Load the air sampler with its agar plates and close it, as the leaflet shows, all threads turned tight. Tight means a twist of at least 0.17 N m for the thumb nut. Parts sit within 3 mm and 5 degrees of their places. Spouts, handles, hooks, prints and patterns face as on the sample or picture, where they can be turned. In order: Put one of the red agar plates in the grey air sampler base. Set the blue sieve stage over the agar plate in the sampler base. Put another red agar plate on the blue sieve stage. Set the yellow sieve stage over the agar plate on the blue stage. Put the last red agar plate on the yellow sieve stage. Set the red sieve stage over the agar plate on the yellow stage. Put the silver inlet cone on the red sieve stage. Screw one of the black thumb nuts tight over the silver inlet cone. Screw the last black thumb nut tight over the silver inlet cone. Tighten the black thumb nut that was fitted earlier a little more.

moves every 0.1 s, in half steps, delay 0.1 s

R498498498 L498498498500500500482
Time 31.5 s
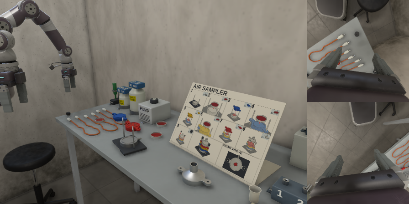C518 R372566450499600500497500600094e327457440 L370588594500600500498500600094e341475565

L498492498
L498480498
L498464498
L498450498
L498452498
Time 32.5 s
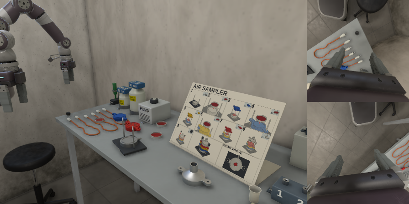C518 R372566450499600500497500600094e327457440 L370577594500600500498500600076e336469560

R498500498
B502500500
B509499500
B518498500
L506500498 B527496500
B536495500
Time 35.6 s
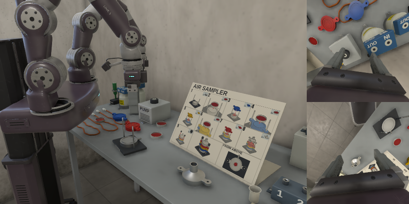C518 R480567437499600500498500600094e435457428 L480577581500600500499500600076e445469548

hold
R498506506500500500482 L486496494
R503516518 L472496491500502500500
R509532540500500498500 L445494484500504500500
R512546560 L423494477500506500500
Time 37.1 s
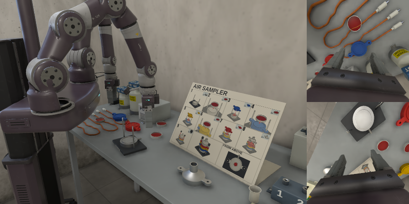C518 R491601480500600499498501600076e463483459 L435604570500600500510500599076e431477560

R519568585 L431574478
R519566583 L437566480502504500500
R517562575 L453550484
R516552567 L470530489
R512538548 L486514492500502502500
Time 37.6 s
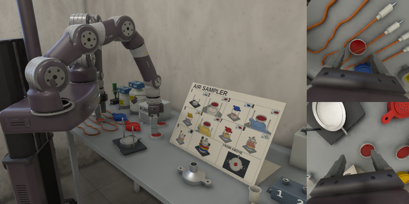C518 R496619502500600499498501600076e468503475 L419622565501600500514500599076e418496574

R507522528
R502510512
R500502504
R500498500
L498498500
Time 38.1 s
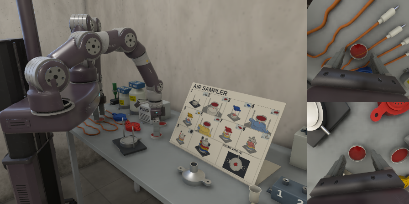C518 R498625509500600500498500600076e469512479 L417624564500600500515500599076e417498575

hold
hold
hold
R500496496 L498496496
hold
hold
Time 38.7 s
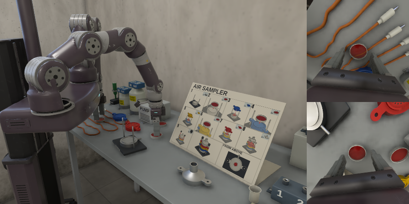C518 R498625509500600500498500600076e469511479 L417624564500600500515500599076e417498575

hold
R496504498 L500506500
R496512496 L500512502502500500500
R496518496 L500516502
R498518496 L500518500
R498516498500500502500 L498516498
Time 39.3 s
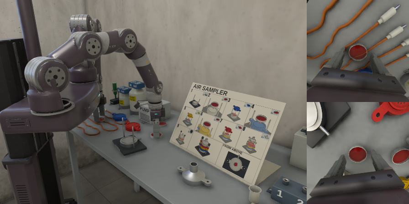C518 R497627509500600500498500600076e469513479 L417626565500600500515500599076e417500576

R500512498 L498512498
R500506498 L500506498
hold
hold
R498498498 L498498498
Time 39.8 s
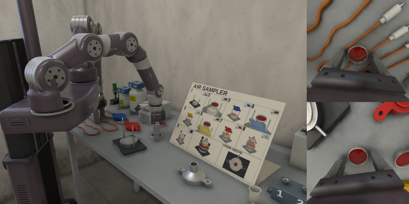C518 R498630509499600500498500600076e470516479 L417629565500600500515500599076e417503577

hold
hold
hold
R498498498
hold
hold
R498500498500500500477 L498498498500500500477
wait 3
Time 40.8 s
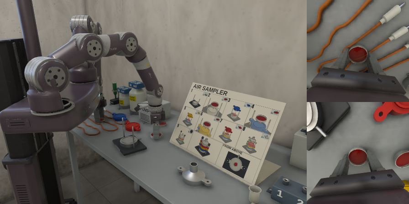C518 R497630509499600500498500600056e470516479 L417629565500600500515500599056e417503577

R500496498 L500496498
R498488498 L500488498
R498478494 L502474498
R497464482500500498500 L514454496500502500500
R495452466 L530440491500506500500
R492452442 L556440486500512500500
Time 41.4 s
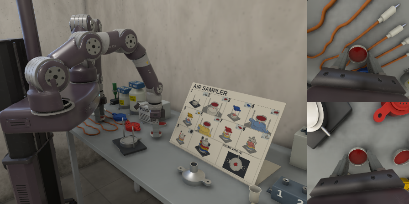C518 R497626508500600500498500600056e469511478 L418624565500600500516500599056e419498574

R491460420 L577448479498520500500
R491468404 L593458473498528500500
R489472398 L597466467500536498500
R486474396 L597470457500542498500
R484476396 L590472451498546498500
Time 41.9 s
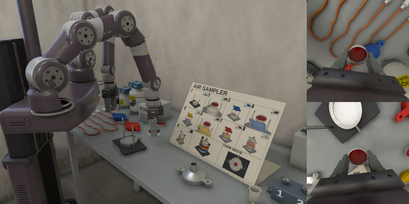C518 R495616487500600500498500600056e469496466 L439611559499600501536500593056e440484560

R484476396 L586470441498550498500
R486476396 L580470433498550498500
R486476396 L571470424498546498500
R487476398 L563468416498542498500
R487478404 L553466408500528498500
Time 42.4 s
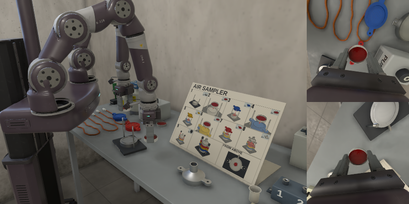C518 R491609461501600501498499600056e470486450 L461604542499600500571500570056e456478539

R487480414 L541466403500516500500
R490484436 L531466399
R495490460 L521466399
R497494482 L509474410
L499480424
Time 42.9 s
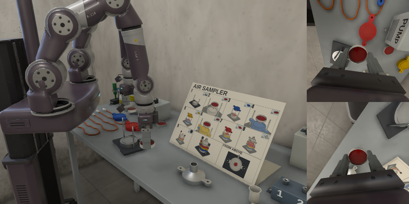C518 R489605442500600501498499600056e469480437 L470597516500600501580500560056e457471517

L496484432
L494490428
R498500500 L489502418
Re498502500 L487530426e532522431
L488560446e550550432
